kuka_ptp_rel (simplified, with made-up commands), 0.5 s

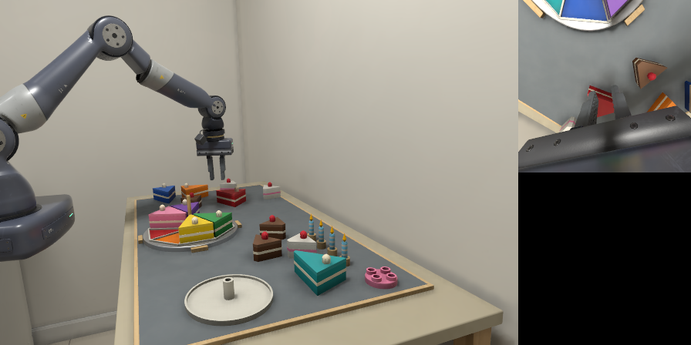R joints -29 56 61 4 60 -50, 563 294 125, 1 7 -100, -97 23 1, 25. Torso joints 548. Base. Camera 540 -864 348, 13 97 -19, 99 -15 -5

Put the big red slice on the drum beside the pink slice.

PTP_REL {A1 -2.35, A2 18.26, A3 -29.87, A4 -3.39, A5 14.27, A6 3.59}
